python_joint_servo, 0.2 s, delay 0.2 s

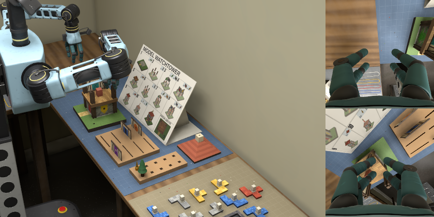R joints 104 16 -100 99 -78 83 24, 408 10 183, 0 -1 -100, -54 -84 1, 15, tips 19 -16 131, 19 16 131, -19 16 131, -19 -16 131. L joints 120 92 -113 136 -85 95 -43, 329 319 190, 0 0 -100, 5 -100 0, 50, tips 19 33 131, 19 -33 131, -19 -33 131, -19 33 131. Torso joints 692. Base. Camera -178 -1845 1305, 34 77 -54, 91 -41 0
right.servo_j([1.809, 0.275, -1.741, 1.734, -1.359, 1.442, 0.426])
right.gripper.move(0.015)
right.move_thumb(0.019, -0.016, 0.131)
right.move_index(0.019, 0.016, 0.131)
right.move_middle(-0.019, 0.016, 0.131)
right.move_ring(-0.019, -0.016, 0.131)
left.servo_j([2.090, 1.598, -1.969, 2.370, -1.492, 1.663, -0.744])
left.gripper.move(0.050)
left.move_thumb(0.019, 0.033, 0.131)
left.move_index(0.019, -0.033, 0.131)
left.move_middle(-0.019, -0.033, 0.131)
left.move_ring(-0.019, 0.033, 0.131)
torso.move(0.692)
base.move(0.000, 0.000, 0.000)

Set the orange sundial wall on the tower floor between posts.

right.servo_j([1.822, 0.522, -1.849, 1.824, -1.389, 1.379, 0.819])
right.gripper.move(0.016)
right.move_index(0.019, 0.016, 0.130)
left.servo_j([2.091, 1.598, -1.968, 2.370, -1.492, 1.665, -0.744])
left.move_thumb(0.019, 0.033, 0.132)
left.move_middle(-0.019, -0.032, 0.131)
left.move_ring(-0.019, 0.032, 0.131)
